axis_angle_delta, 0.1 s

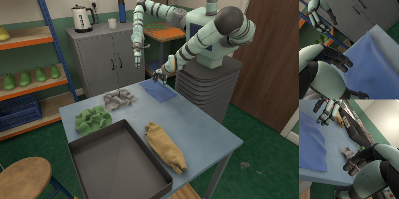R 446 -187 86, 17 24 -95, 54 78 30, 31, tips 13 18 104, 18 61 105, 3 61 105. L 423 28 65, 1 -8 -100, -17 98 -8, 52, tips 13 -7 104, 18 -71 105, 3 -71 105. Base. Camera 912 711 576, -42 -68 -60, -85 53 -1

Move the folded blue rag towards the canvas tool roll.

right position: 0.1 -0.3 0.3; rotation: -0.41 0.28 0.87 3.5; thumb: 0.0 0.0 0.0; index: 0.0 0.0 0.0
left position: -0.1 -1.3 -0.2; rotation: 0.41 0.09 -0.91 5.8; gripper: 5.2; thumb: 0.0 0.1 0.0; index: 0.0 0.0 0.0; middle: 0.0 0.0 0.0
base: 0.0 0.0 0.0
